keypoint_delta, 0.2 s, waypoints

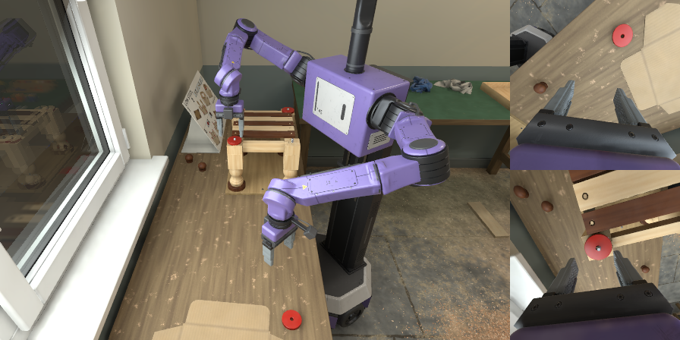R -90 617 1068, 0 100 0, 100 0 -8, 66. L 66 738 609, 1 100 1, -71 1 -70, 73. Base. Camera 897, 0 60 80, 100 0 0

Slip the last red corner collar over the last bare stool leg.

R500500500 L531570422501499493495501499 B500500501
